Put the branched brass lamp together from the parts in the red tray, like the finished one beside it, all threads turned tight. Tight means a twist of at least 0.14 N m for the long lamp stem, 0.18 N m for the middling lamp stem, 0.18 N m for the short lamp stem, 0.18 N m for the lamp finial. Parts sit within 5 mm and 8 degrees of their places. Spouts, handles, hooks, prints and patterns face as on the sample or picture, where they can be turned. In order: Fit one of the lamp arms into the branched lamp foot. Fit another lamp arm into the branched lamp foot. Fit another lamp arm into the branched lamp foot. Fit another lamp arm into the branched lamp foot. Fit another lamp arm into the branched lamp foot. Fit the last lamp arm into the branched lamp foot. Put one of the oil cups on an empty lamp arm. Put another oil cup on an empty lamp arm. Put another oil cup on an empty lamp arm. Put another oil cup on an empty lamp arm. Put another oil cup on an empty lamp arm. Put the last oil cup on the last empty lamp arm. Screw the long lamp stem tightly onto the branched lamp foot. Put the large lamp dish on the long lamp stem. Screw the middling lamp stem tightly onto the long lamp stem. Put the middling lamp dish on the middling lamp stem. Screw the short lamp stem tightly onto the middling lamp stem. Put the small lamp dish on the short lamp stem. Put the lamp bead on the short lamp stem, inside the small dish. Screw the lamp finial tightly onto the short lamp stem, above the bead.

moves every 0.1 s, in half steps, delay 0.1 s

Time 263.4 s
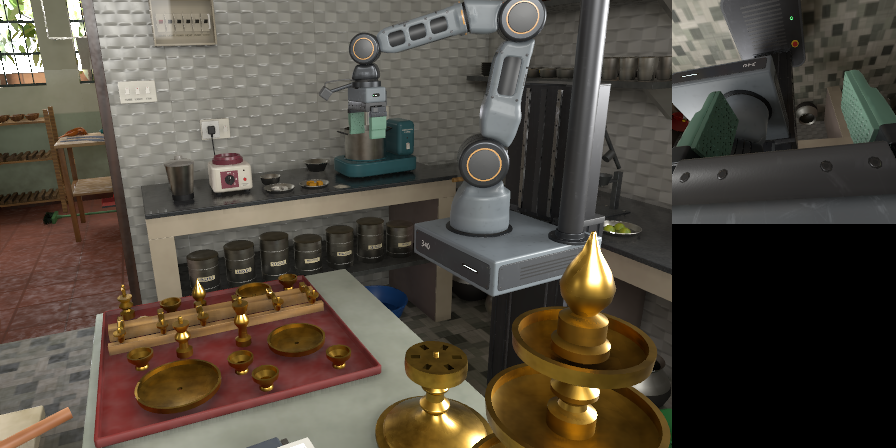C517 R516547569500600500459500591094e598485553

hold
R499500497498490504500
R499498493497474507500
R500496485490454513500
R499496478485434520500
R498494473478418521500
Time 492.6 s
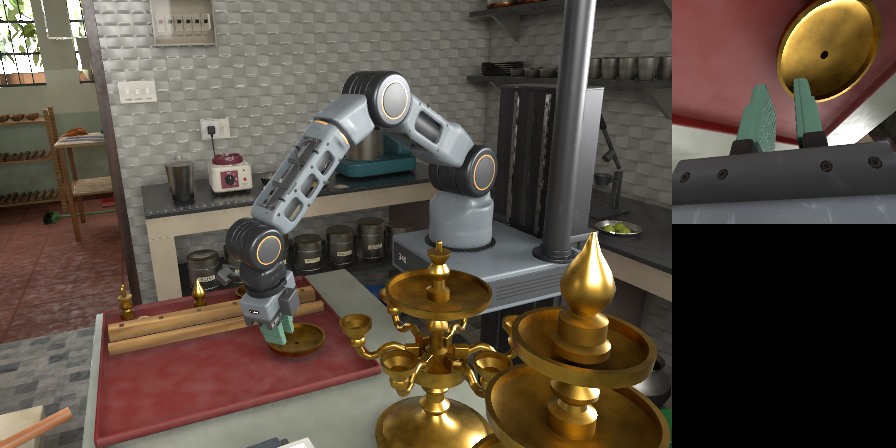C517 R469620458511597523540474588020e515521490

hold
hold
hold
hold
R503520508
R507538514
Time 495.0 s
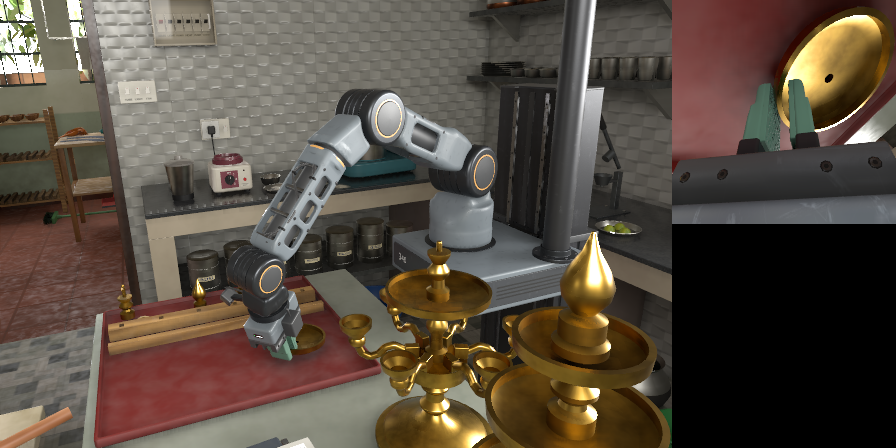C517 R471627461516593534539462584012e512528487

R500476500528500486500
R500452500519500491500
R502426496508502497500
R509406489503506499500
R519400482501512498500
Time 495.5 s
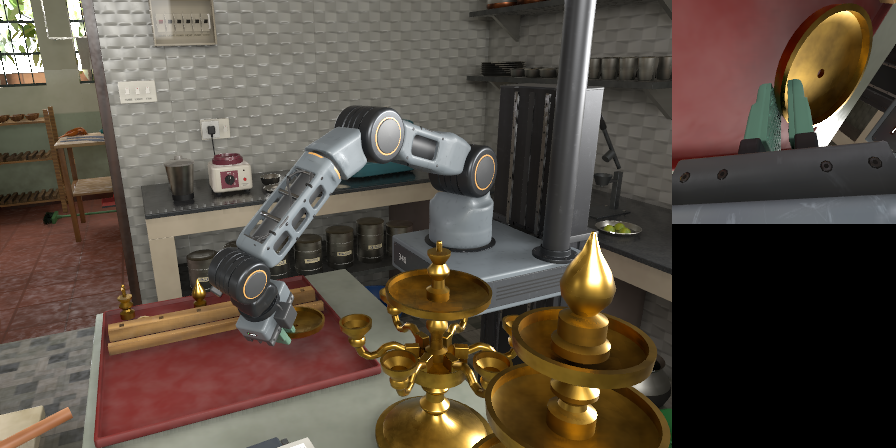C517 R471617460524582552535443574011e512533484

R527400472500518500500
R534402467500522500500
R539406460501526498500
R543412455501530498500
R547416451502534501500
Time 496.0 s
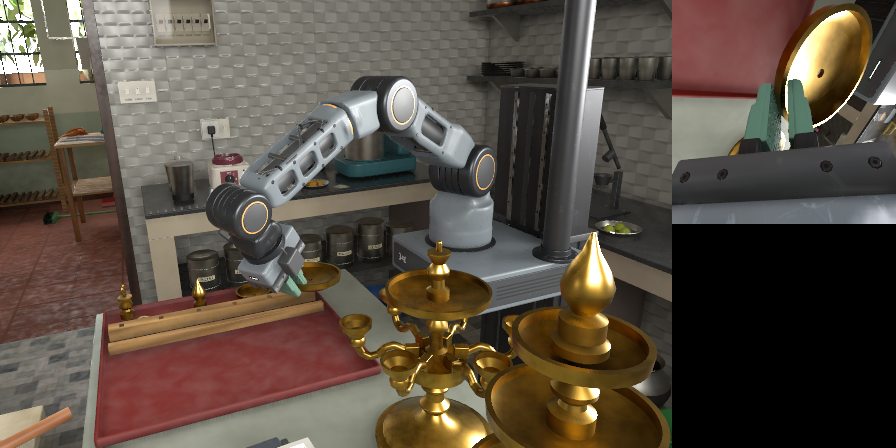C517 R479590453533582546547443567011e518521486

R552420446501536498500
R553422442501536498500
R554426440500538500500
R557428439500540500500
R557430438501540498500
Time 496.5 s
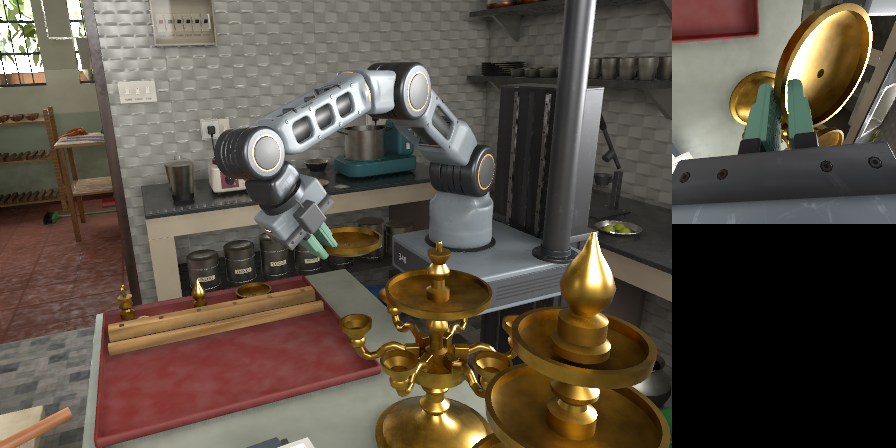C517 R493568438546582533567443548011e524516486

R557430438499540497500
R558432436498542499500
R558436436500542500500
R556444435501540498500
R549462441499536497500
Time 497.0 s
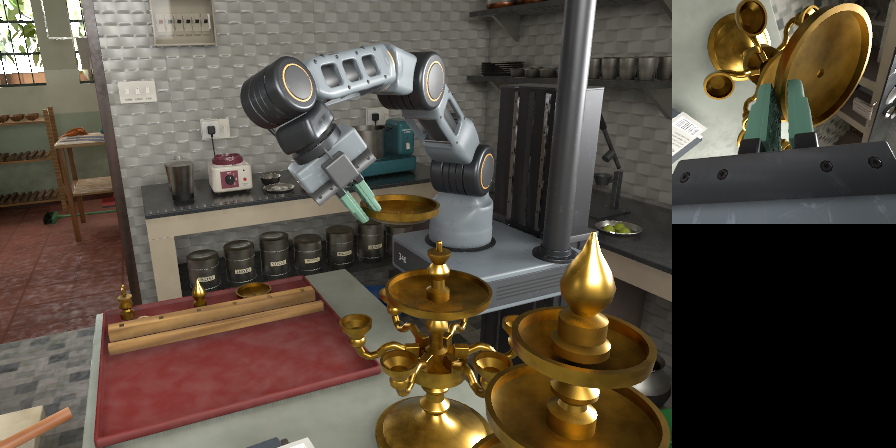C517 R509550422555582513580443519011e531512484

R540482452498530499500
R524506474500518500500
R508520491
R498516499499502497500
hold
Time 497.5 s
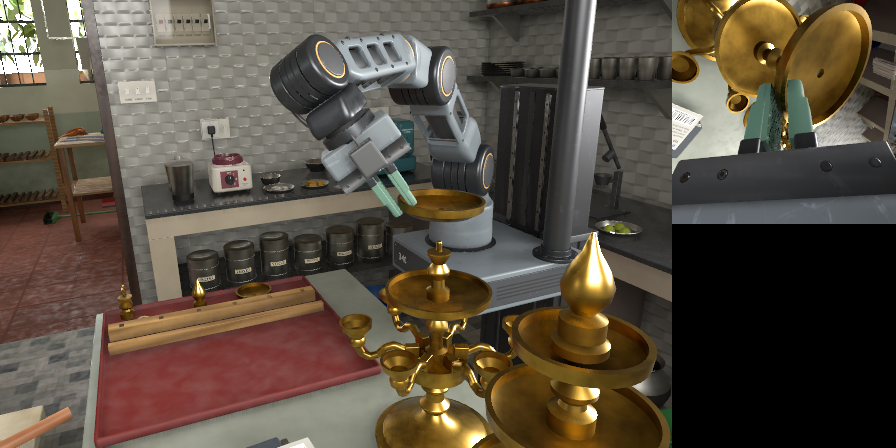C517 R519548412557582501582443502011e534510483

hold
hold
R499512493502500496500
R497524486502500494500
R497528486
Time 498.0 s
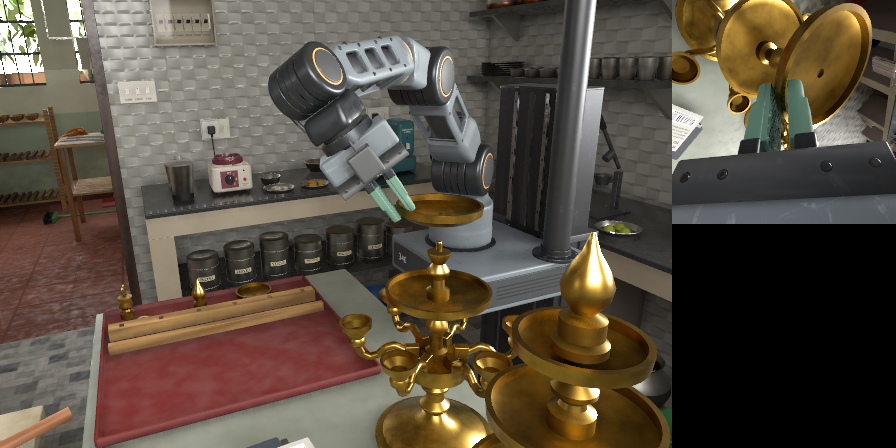C517 R518549411558582500582442501011e534511483

R499524491500500496500
R501512498
hold
hold
hold
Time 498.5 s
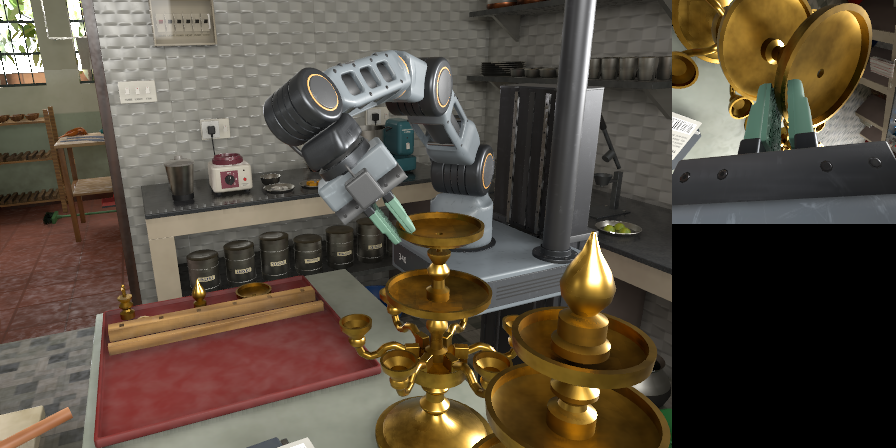C517 R518554409560580501580440501011e533514481

hold
R500500500
R500502500
R500506500500500500500
R500508500
R502506501
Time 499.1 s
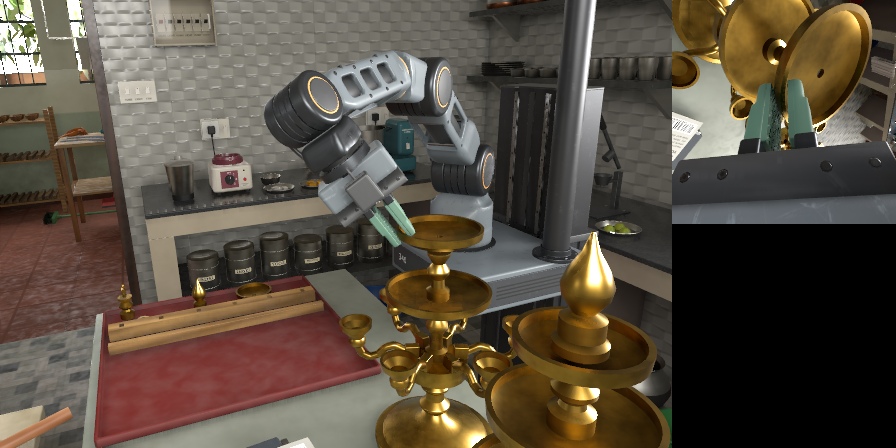C517 R518555409559581501581441501011e533515480

R501506503
R499508502
R500508500
R500508500
R500508500
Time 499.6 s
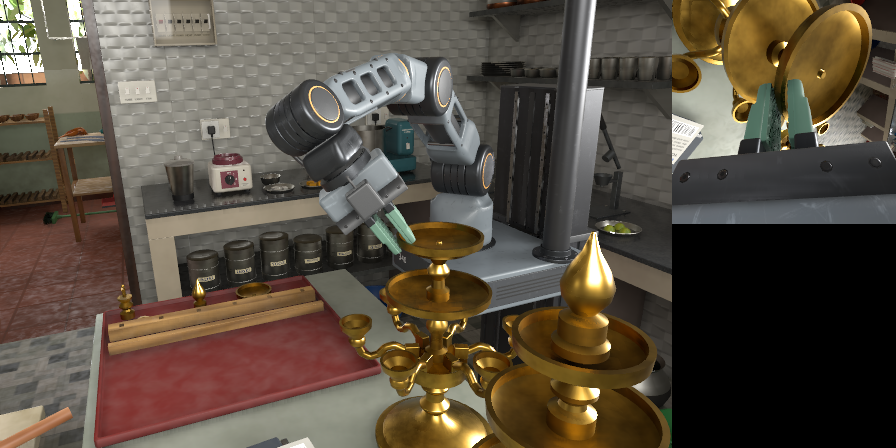C517 R518558409559581501581441501011e533514480

R499506502
R499504502
hold
R500498500
hold
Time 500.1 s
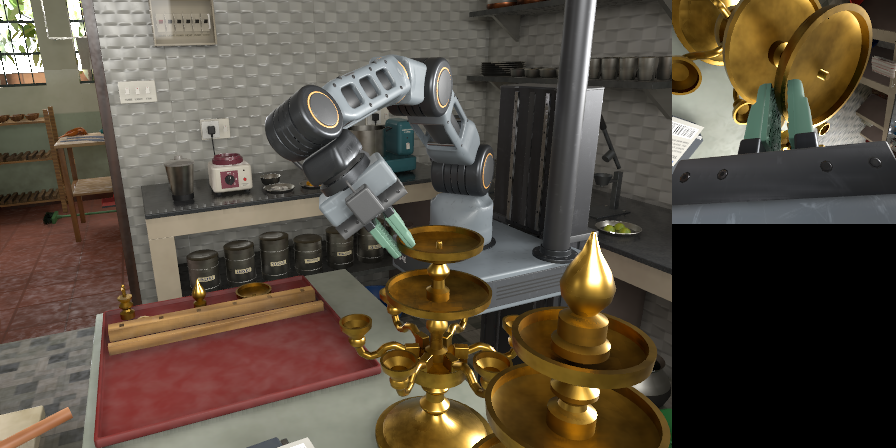C517 R518559409560580500580440501011e533515480

hold
hold
hold
hold
R499500502500500500512
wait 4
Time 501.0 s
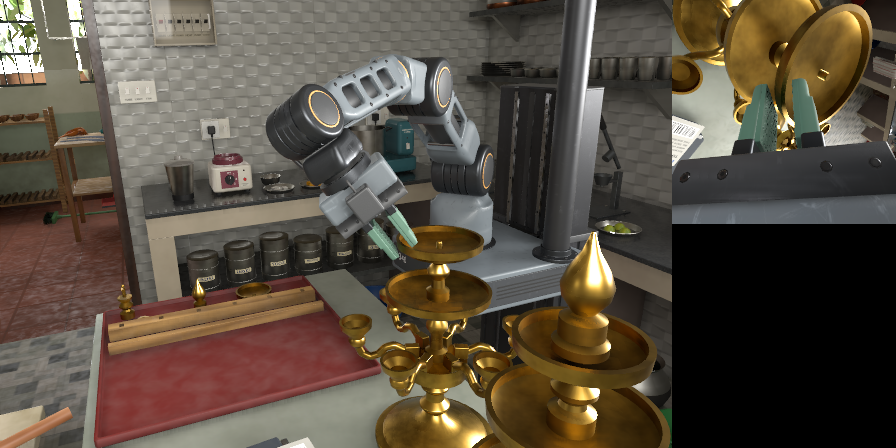C517 R518559409559581501581441501022e533515480

hold
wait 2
R489484500
R475464502497498501500
R465448515492490503500
R458444532486478507519
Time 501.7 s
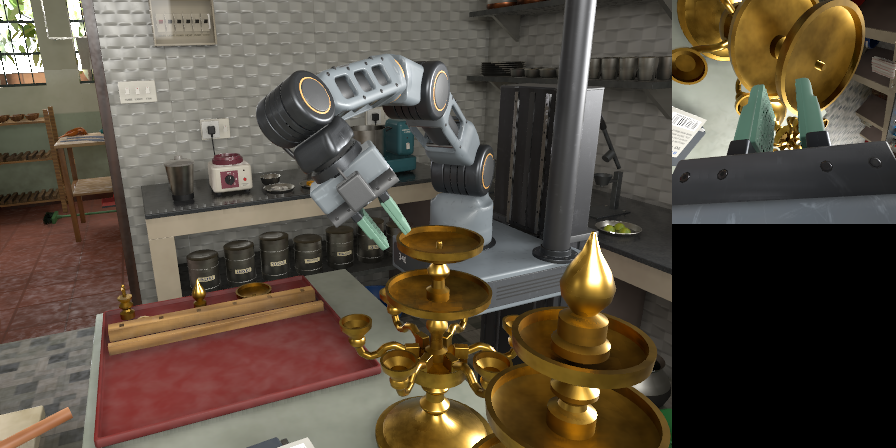C517 R514554409559581501581441503023e531516480

R438468552473454517500
R416502568461430525500
R405520574458416526500
R405524574463412525500
R403526574467410525500
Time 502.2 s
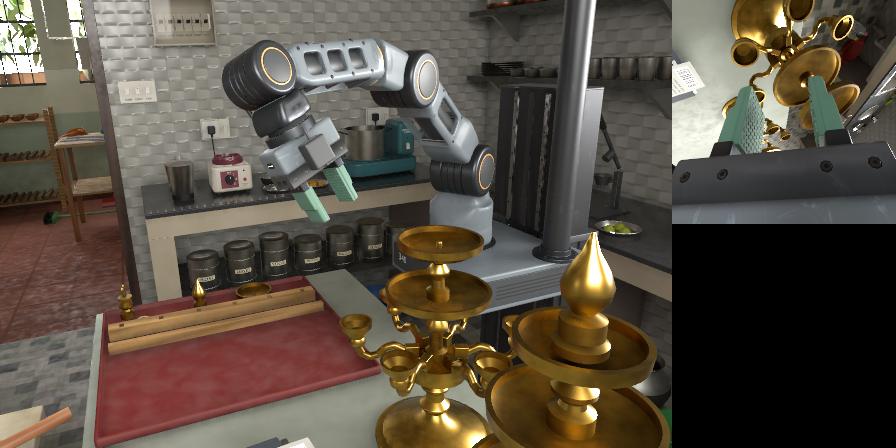C517 R494551425543590503570465562042e528512487

R402526576472408525500
R402528576478408525500
R403528574481406524500
R403528574485404524500
R401528573492404523500
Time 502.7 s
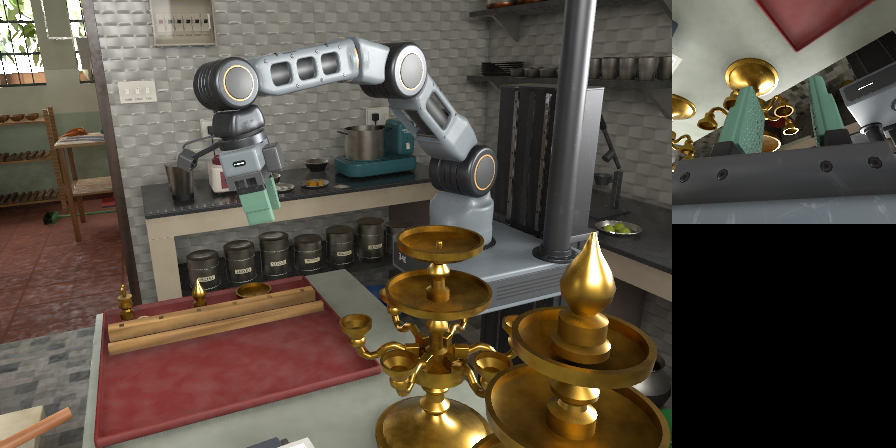C517 R467558445517598506499494600042e523508496

R401528573499404523500
R402528571501404522500
R403528574507404520500
R401528573514404519500
R401530573518404519500
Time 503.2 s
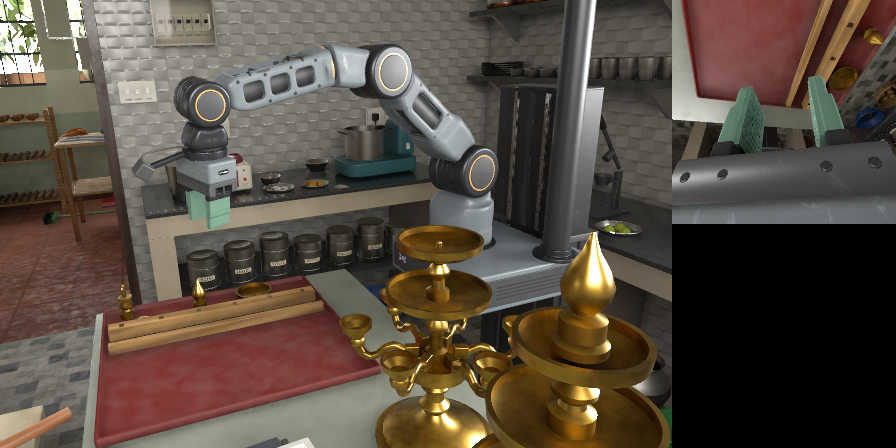C517 R440565464490599509423486562042e517508503

R401532573523406518500
R401532573527406518500
R402534571531408518500
R402540571536410518500
R402542571540412517500
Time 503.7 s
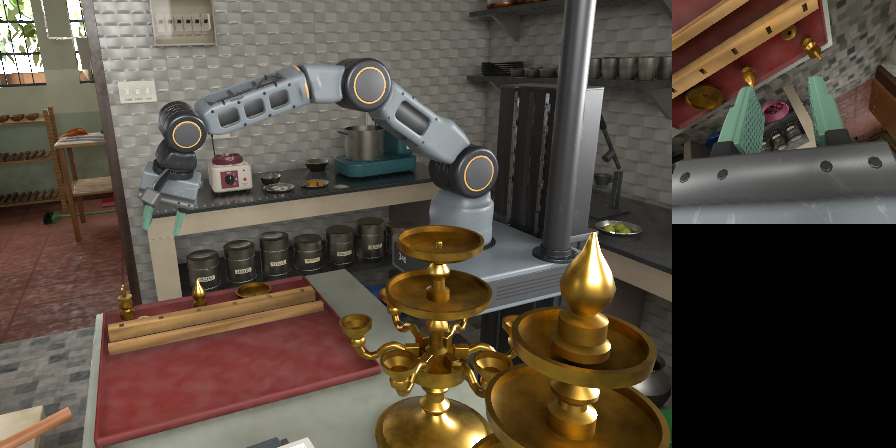C517 R413574483464592513409468476042e509514509

R403546569546416515500
R406554566548420514500
R411564564548426514500
R420574559546434513500
R437582545539450510500
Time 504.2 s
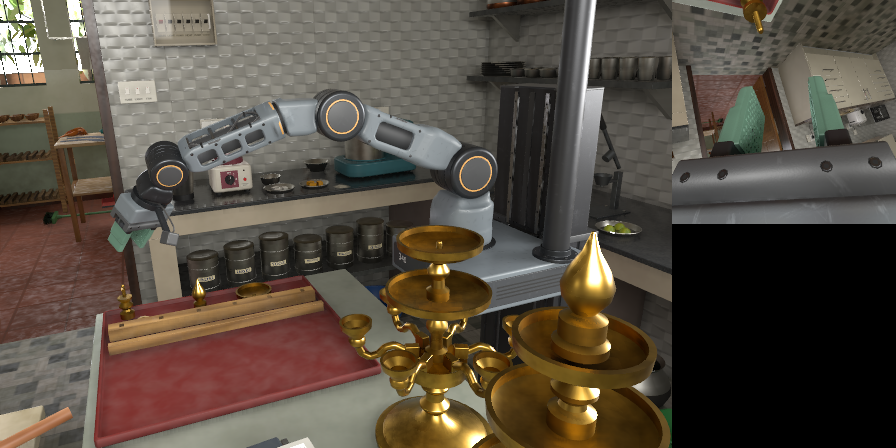C517 R388588501442580514457485411042e498528515

R457584529527466507500
R478568515515482504500
R492548503
R499524497
hold
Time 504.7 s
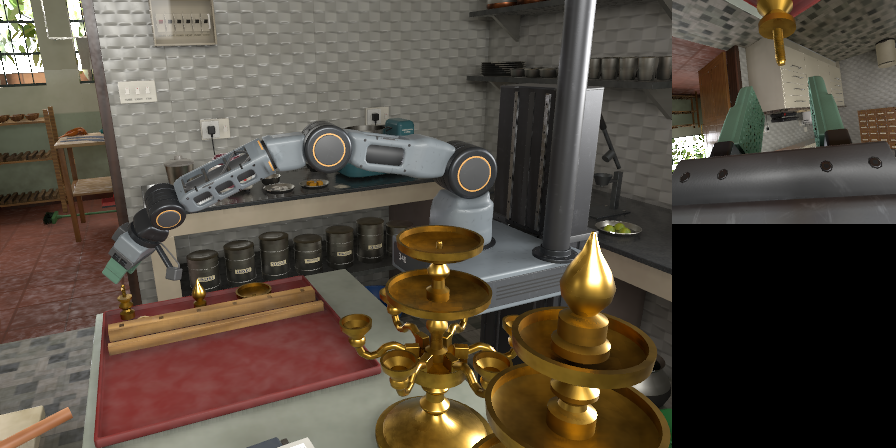C517 R379605507435574515478501402042e491544517

hold
hold
R499524497
R497548497497500501500
R498562499
R500560500
